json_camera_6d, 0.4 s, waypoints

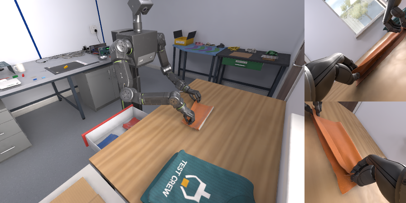R 231 128 933, 2 84 54, 99 6 -13, 0, tips 12 37 103, 18 48 105, 4 49 105, -11 45 102, -23 47 92. L 347 1 1112, 44 90 0, -47 23 85, 0, tips 13 -37 103, 18 -48 105, 3 -46 104, -11 -44 102, -23 -46 92. Base. Camera 1412, -3 -84 -54
{"right": {"position": [0.231, 0.128, 0.933], "rotation": [0.140, -0.537, 0.832, 0.990, 0.057, -0.130], "gripper": 0.000, "thumb": [0.012, 0.037, 0.103], "index": [0.018, 0.048, 0.105], "middle": [0.004, 0.049, 0.105], "ring": [-0.011, 0.045, 0.102], "little": [-0.023, 0.047, 0.092]}, "left": {"position": [0.347, 0.001, 1.112], "rotation": [-0.763, 0.372, -0.528, -0.474, 0.234, 0.849], "gripper": 0.000, "thumb": [0.013, -0.037, 0.103], "index": [0.018, -0.048, 0.105], "middle": [0.003, -0.046, 0.104], "ring": [-0.011, -0.044, 0.102], "little": [-0.023, -0.046, 0.092]}, "base": [0.000, 0.000, 0.000]}

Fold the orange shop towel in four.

{"right": {"position": [0.228, 0.128, 0.936], "rotation": [0.138, -0.538, 0.832, 0.990, 0.051, -0.131], "gripper": 0.020, "thumb": [0.013, 0.021, 0.105], "index": [0.018, 0.055, 0.106], "middle": [0.003, 0.054, 0.105], "ring": [-0.011, 0.054, 0.102], "little": [-0.023, 0.056, 0.092]}, "left": {"position": [0.347, 0.001, 1.113], "rotation": [-0.763, 0.368, -0.531, -0.488, 0.210, 0.847], "gripper": 0.016, "thumb": [0.012, -0.024, 0.104], "index": [0.018, -0.054, 0.105], "middle": [0.003, -0.053, 0.105], "ring": [-0.011, -0.054, 0.102], "little": [-0.023, -0.055, 0.092]}, "base": [0.000, 0.000, 0.000]}
